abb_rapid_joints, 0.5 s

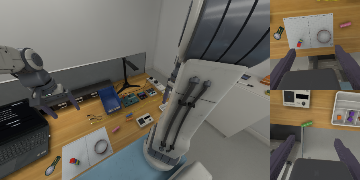R joints 53 -2 129 0 53 -53, 449 -408 1047, 0 0 -100, 0 -100 0, 80. L joints -13 2 112 0 66 13, 599 112 1103, 0 0 -100, 0 -100 0, 80. Torso joints 707. Camera 233 -42 1455, 64 -37 -67, -50 -87 0
T_ROB_R: MoveAbsJ [52.9,-1.8,128.6,0.0,53.2,-52.9], vmax, fine, tool0;
T_ROB_R: g_MoveTo 80.0;
T_ROB_L: MoveAbsJ [-12.9,2.1,112.4,0.0,65.6,12.9], vmax, fine, tool0;
T_ROB_L: g_MoveTo 80.0;
Set_torso [707.1];

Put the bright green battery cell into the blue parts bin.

T_ROB_R: MoveAbsJ [52.9,-2.3,127.9,0.0,54.4,-52.9], vmax, fine, tool0;
T_ROB_L: MoveAbsJ [-12.9,1.8,111.6,0.0,66.6,12.9], vmax, fine, tool0;
Set_torso [654.7];
